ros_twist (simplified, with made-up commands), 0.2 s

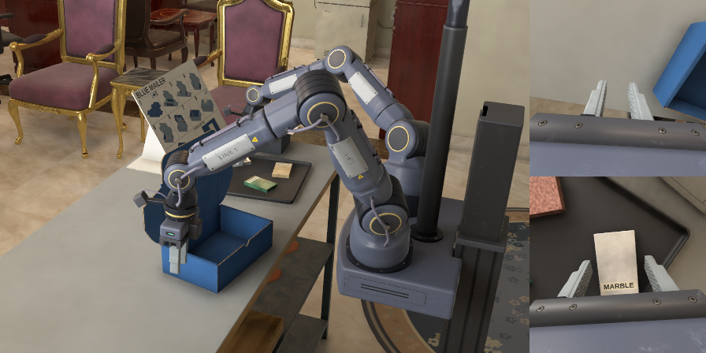R 644 -354 25, 25 23 -94, 67 -75 0, 73. L 445 441 139, 7 1 -100, 11 -99 0, 30. Base. Camera -143 1520 945, 31 -84 -44, -94 -35 2

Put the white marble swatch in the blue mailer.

right_twist: {linear: {x: -0.001, y: 0.001, z: -0.012}, angular: {x: 0.00, y: 0.00, z: 0.00}}
right_gripper: {position: 0.073}
left_twist: {linear: {x: 0.000, y: 0.000, z: 0.000}, angular: {x: 0.00, y: 0.00, z: 0.00}}
left_gripper: {position: 0.030}
cmd_vel: {linear: {x: 0.000, y: 0.000}, angular: {z: 0.00}}
